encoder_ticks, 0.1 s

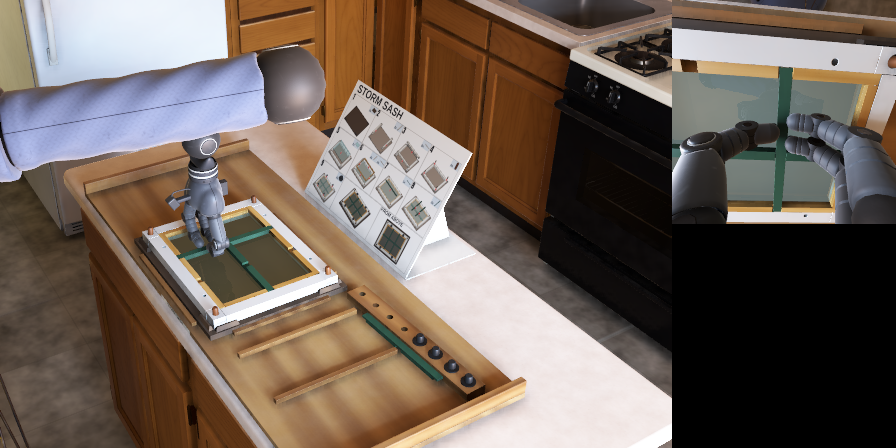R joints 98 25 -117 115 -64 -4 90, 637 -45 45, 1 3 -100, 4 100 3, 7, tips 0 -17 158, 15 12 160, -15 12 160. Torso joints 840. Base. Camera -61 -1521 1150, 48 69 -54, 82 -57 1
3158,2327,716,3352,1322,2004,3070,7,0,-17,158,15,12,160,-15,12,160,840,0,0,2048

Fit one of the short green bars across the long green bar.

3160,2328,714,3354,1323,2005,3071,0,0,-8,154,15,6,157,-15,6,157,840,0,0,2048
